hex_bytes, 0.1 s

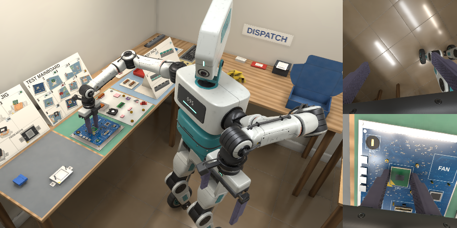R -393 1107 1170, 0 100 -1, 48 1 88, 44. L 181 730 471, 0 100 0, -54 0 84, 128. Base. Camera 1146, 3 64 77, 100 -5 0

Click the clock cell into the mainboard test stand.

7FF8007A8800800800A84800800800800800800000800800800
